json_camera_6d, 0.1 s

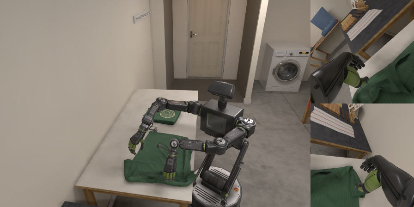R -121 329 1467, 0 90 44, -72 30 -62, 50, tips 15 14 125, 21 79 125, 4 79 125, -12 79 122, -28 81 109. L 86 481 1390, 6 87 49, 34 -47 81, 33, tips 15 -23 125, 21 -71 126, 4 -71 126, -13 -71 122, -27 -73 110. Base. Camera 1201, -6 -87 -49
{"right": {"position": [-0.121, 0.329, 1.467], "rotation": [0.689, 0.318, -0.651, -0.725, 0.303, -0.619], "gripper": 0.050, "thumb": [0.015, 0.014, 0.125], "index": [0.021, 0.079, 0.125], "middle": [0.004, 0.079, 0.125], "ring": [-0.012, 0.079, 0.122], "little": [-0.028, 0.081, 0.109]}, "left": {"position": [0.086, 0.481, 1.390], "rotation": [-0.939, -0.116, 0.324, 0.339, -0.475, 0.812], "gripper": 0.033, "thumb": [0.015, -0.023, 0.125], "index": [0.021, -0.071, 0.126], "middle": [0.004, -0.071, 0.126], "ring": [-0.013, -0.071, 0.122], "little": [-0.027, -0.073, 0.110]}, "base": [0.000, 0.000, 0.000]}

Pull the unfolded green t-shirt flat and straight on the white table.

{"right": {"position": [-0.121, 0.329, 1.467], "rotation": [0.689, 0.318, -0.651, -0.725, 0.303, -0.619], "gripper": 0.050, "thumb": [0.015, 0.014, 0.125], "index": [0.021, 0.079, 0.125], "middle": [0.004, 0.079, 0.125], "ring": [-0.012, 0.079, 0.121], "little": [-0.028, 0.082, 0.109]}, "left": {"position": [0.081, 0.465, 1.414], "rotation": [-0.942, -0.111, 0.318, 0.331, -0.476, 0.815], "gripper": 0.040, "thumb": [0.015, -0.017, 0.125], "index": [0.021, -0.076, 0.126], "middle": [0.004, -0.077, 0.126], "ring": [-0.013, -0.077, 0.122], "little": [-0.027, -0.079, 0.109]}, "base": [0.000, 0.000, 0.000]}
